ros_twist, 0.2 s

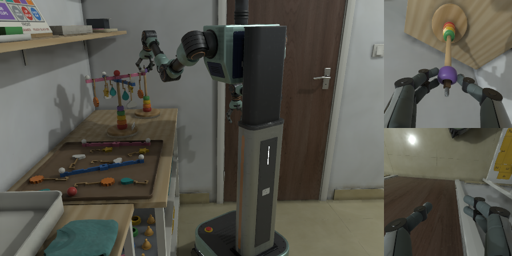R 468 -325 765, 11 -12 -99, 40 91 -7, 59, tips 0 -39 146, 12 37 147, -12 38 146. L 738 212 1127, 50 0 -87, 0 100 0, 31, tips 0 24 145, 12 -24 147, -12 -23 146. Base. Camera -1070 931 1390, 81 -48 -33, -51 -86 -2

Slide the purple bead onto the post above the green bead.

right_twist: {linear: {x: 0.000, y: 0.000, z: 0.000}, angular: {x: 0.00, y: 0.00, z: 0.00}}
right_gripper: {position: 0.060}
right_thumb: {thumb_x: 0.000, thumb_y: 0.000, thumb_z: 0.000}
right_index: {index_x: 0.000, index_y: 0.000, index_z: 0.000}
right_middle: {middle_x: 0.000, middle_y: 0.000, middle_z: 0.000}
left_twist: {linear: {x: 0.001, y: -0.001, z: -0.135}, angular: {x: 0.00, y: 0.00, z: 0.00}}
left_gripper: {position: 0.016}
left_thumb: {thumb_x: 0.000, thumb_y: 0.000, thumb_z: 0.000}
left_index: {index_x: 0.000, index_y: 0.000, index_z: 0.000}
left_middle: {middle_x: 0.000, middle_y: 0.000, middle_z: 0.000}
cmd_vel: {linear: {x: 0.000, y: 0.000}, angular: {z: 0.00}}
